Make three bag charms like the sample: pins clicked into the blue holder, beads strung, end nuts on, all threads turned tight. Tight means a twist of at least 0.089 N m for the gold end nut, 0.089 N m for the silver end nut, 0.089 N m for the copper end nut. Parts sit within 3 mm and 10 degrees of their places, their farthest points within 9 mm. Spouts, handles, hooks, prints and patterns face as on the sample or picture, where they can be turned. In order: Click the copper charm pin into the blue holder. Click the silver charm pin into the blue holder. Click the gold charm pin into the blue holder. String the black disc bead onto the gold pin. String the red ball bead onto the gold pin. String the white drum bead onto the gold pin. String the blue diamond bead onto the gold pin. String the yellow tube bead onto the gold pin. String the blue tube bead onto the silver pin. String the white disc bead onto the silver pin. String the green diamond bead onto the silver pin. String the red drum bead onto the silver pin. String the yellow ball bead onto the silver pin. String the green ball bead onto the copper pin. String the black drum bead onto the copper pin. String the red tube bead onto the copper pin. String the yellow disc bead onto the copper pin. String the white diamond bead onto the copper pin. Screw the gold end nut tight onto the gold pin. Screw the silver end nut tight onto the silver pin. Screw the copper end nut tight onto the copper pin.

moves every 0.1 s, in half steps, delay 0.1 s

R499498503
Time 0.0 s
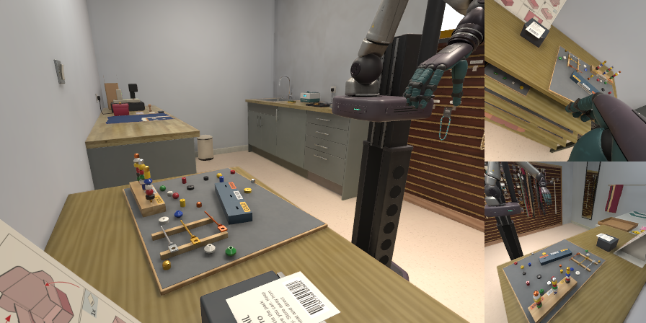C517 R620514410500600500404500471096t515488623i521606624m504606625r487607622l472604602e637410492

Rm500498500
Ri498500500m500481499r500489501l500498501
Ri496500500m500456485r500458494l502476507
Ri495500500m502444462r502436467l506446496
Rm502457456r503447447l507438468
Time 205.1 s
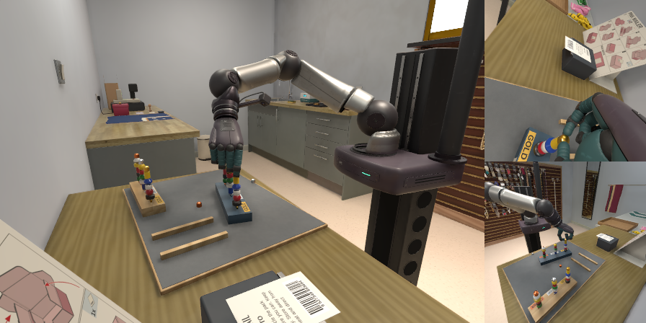C517 R496553396500600501498501400002t518534607i519558609m507544568r490540560l479540554e543484493

R504502503498612501500
R504502503499600503500m500500497r500501498l500501498
R502502503499592503500e600404350
R503502505499584503500
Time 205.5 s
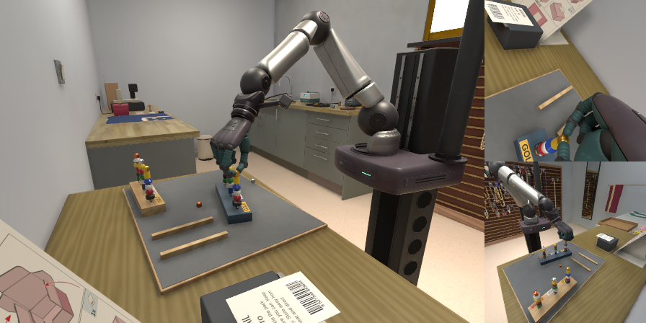C517 R496554396501600501435501424002t518534607i519558609m507544565r490541558l479541552e562458476

R503502505498580501500t503524484m500501499r499501499l500501499
R505500504500576500500
R504500503500582500500
R504500503501594502500r500502499e525500417
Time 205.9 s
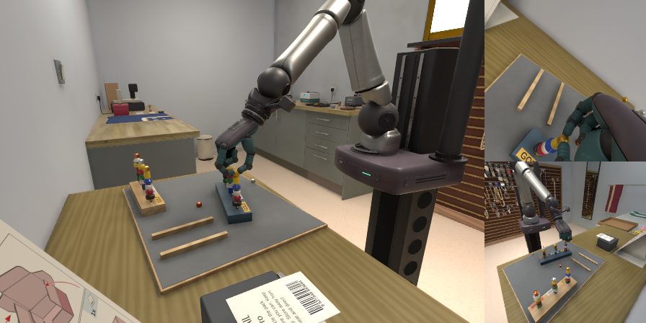C517 R496554396501600500407500464002t518534607i519558609m507544563r490542556l478542551e576448453

R504500503501608502500
R504500503501620502500
R504500503501626502500
R503500501503630501500
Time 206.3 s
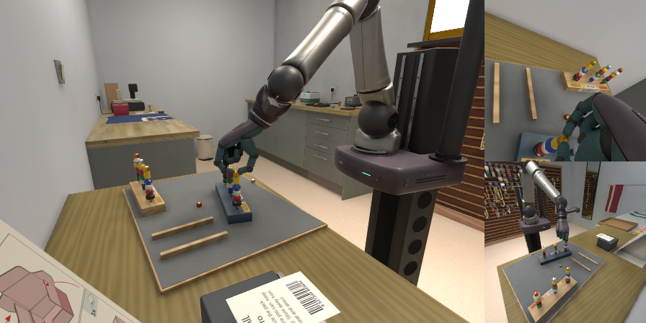C517 R496553396500600499403501524002t518534607i519558609m507545563r490543556l478542551e578449440

R504500500503626501500
R506500499502614499500
R507500501502600499500e450548448
R507500501500586500500
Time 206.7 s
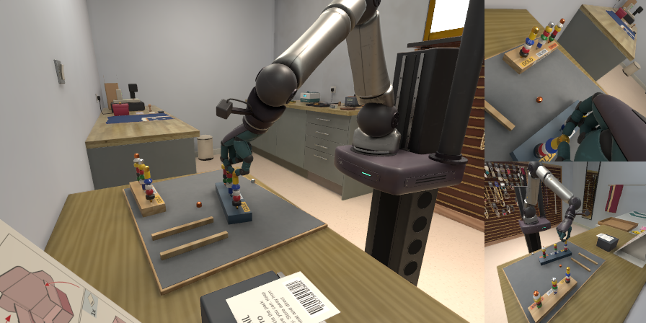C517 R496553396499600500445500583002t517534607i519558609m507545563r490543556l478542551e570456427

R504500500500578500500
R503500501500574500500
R503500501499572498500
R503500501499570498500
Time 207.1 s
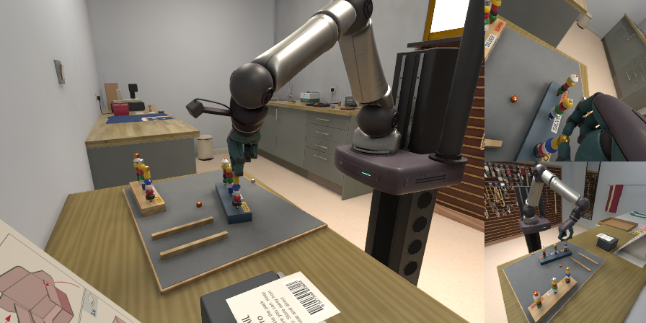C517 R497553396499600500491500600002t516534607i519558609m507545563r490543556l478542551e563464420

R503500501499566498500
R503500501499552498500
R503500501500538500500
R503500501500528500500
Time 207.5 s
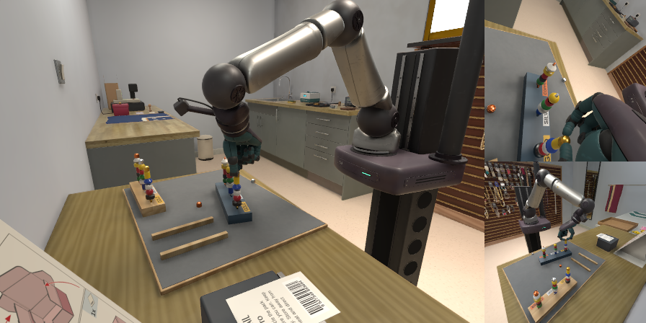C517 R497553396500600500530500595002t514534607i519558609m507545563r490543556l478542551e558470417

R503500501500524500500
R501500502499522498500
R501500502499528498500
R501500502498542501500t510524483
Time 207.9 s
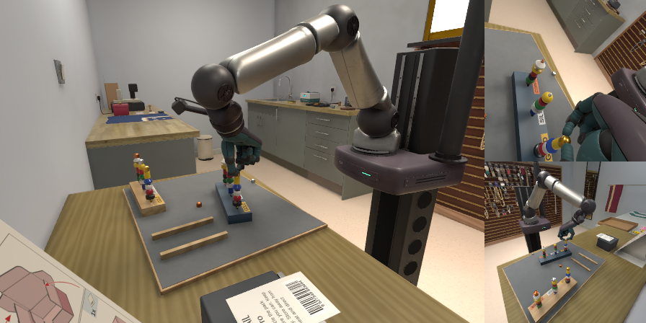C517 R497553396500600501545500589002t512534607i519558609m507545563r490543556l478542551e555472417

R501500502500550500500
R501500502500538500500
hold
hold
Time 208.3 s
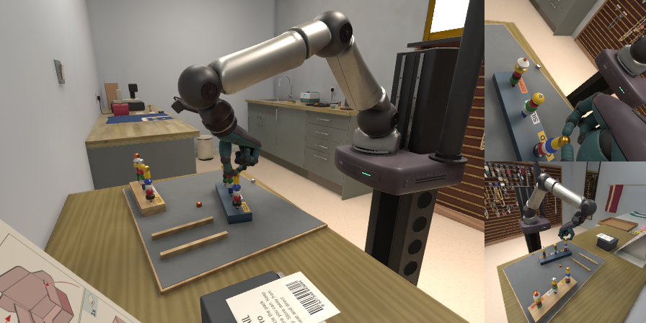C517 R497553395500600501565500576001t512535607i519557609m507545563r490543556l478542551e552475417

hold
R500502504
R501502506
hold
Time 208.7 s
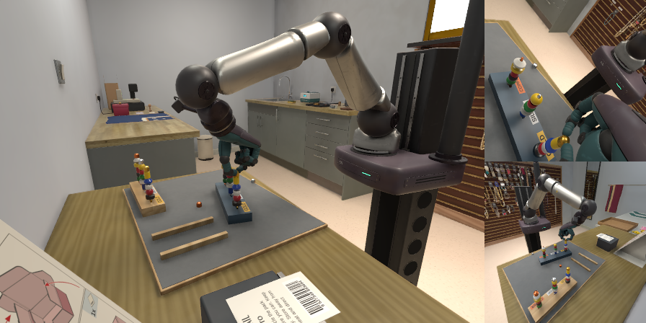C517 R497553396500600501567500574001t513534607i519557609m507545563r490543556l478542551e552475417

Rt511524483i505477482
hold
R500502504500502500500
hold
Rt508519489i504482488
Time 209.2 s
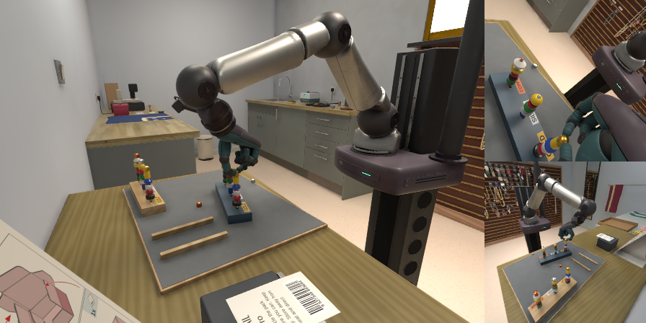C517 R497553396500600500567500574002t514534607i519557609m507545563r490543556l478542551e552475417

R500500504t503507497i501493497e495502507
Rt500499500i500501500
Rt500496500i500503500
Rt500494502i499506500
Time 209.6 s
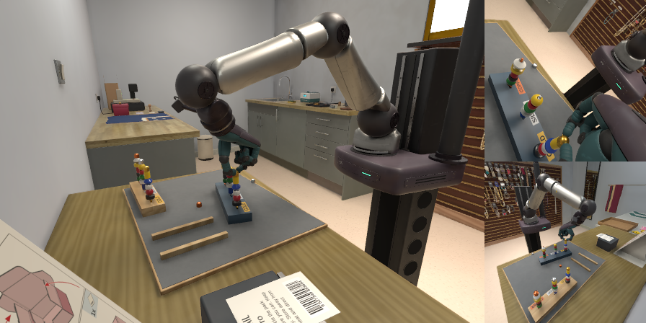C517 R497553396500600500567500574002t514534607i519557609m507545563r490543556l478542551e551475418

Rt502491500i499510499m500499505r500498504l500498504
Rt503496499i499507499m500500506l500499503
Rm500500506r500498507l501498506
Rt502502499i499500500m500500506
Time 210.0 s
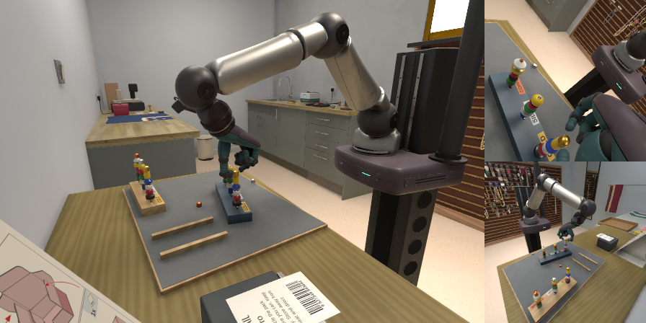C517 R497554396500600501567500574014t516526607i517567608m507544568r490541559l478541554e551475418

Ri500499500m500499505r500500504l500500503
Rt501498500i500502500r500500502l500500502
R501496502t500497500r500500502l500500502
R501494502500492500500m500500501l501499502
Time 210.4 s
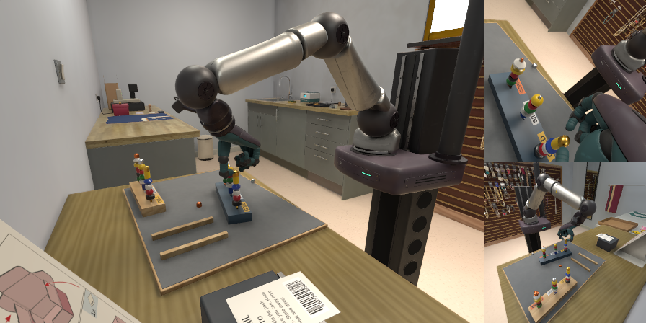C517 R497553396500600501567500574014t517527606i517567608m507543573r490541564l478540558e551475418

R502494503498454501500r500500502
R503496505498410501500r500499501
R505496504500378500500
R503494505500366500500
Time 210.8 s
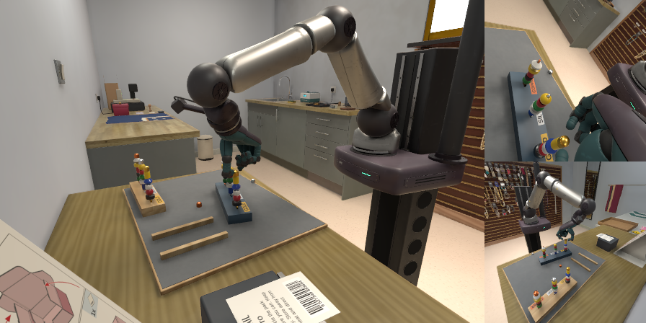C517 R497553396500600500540501592016t517525606i517569608m507543574r490540566l479539559e555472418

R500494504502362499500e567430543
R500494504501362502500
R499496503501362502500
R499496503501362502500
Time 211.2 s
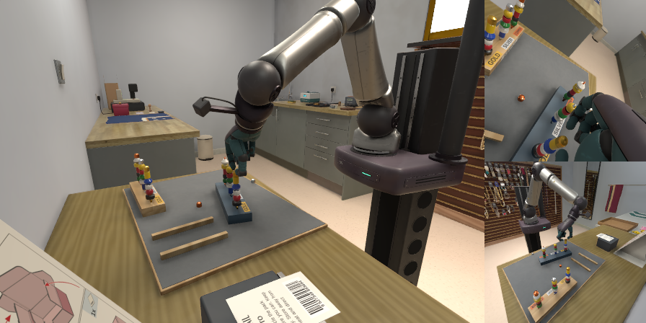C517 R497552397500600500460500592016t517525606i517569608m507543574r490540566l479539559e567460423

R501496502500362500500
R502496503500364500500
R502496503498372501500
R499496503498384501500
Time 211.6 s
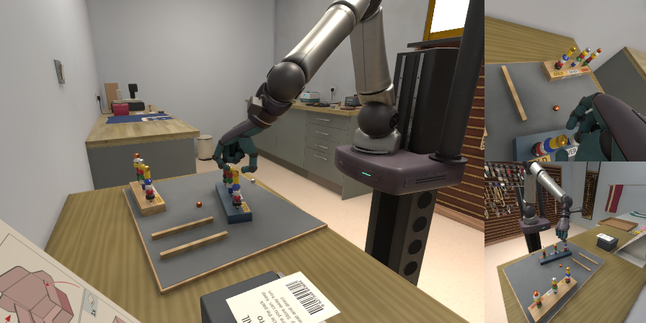C517 R496552397501600501406501533016t517525606i517569608m507543574r490540566l479539559e577450436

R501496502498396501500
R498496501498408501500e486496574
R499496503498418501500
R497496504498424501500
